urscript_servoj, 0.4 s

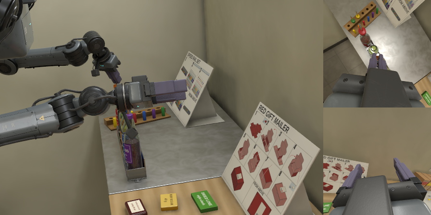R joints -33 29 2 134 22 -15 -8, 460 -365 464, 99 -13 3, -13 -87 47, 94. L joints -27 35 -3 133 36 -88 36, 349 428 303, 35 40 -85, 75 -66 0, 7. Torso joints 633. Base. Camera 257 -1421 788, 13 94 -32, 98 -17 -9
servoj([-0.5787, 0.5050, 0.0318, 2.3314, 0.3900, -0.2557, -0.1339]) # right
rq_move(0) # right
servoj([-0.4716, 0.6107, -0.0460, 2.3191, 0.6199, -1.5414, 0.6260]) # left
rq_move(235) # left
set_torso([0.633])
set_base([0.000, 0.000, 0.0000])

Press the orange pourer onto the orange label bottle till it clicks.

servoj([-0.5800, 0.5062, 0.0336, 2.3319, 0.3893, -0.2559, -0.1323]) # right
servoj([-0.3864, 0.6922, -0.1984, 2.3027, 0.5754, -1.5551, 0.7611]) # left
rq_move(254) # left
set_base([0.000, 0.000, 0.0001])
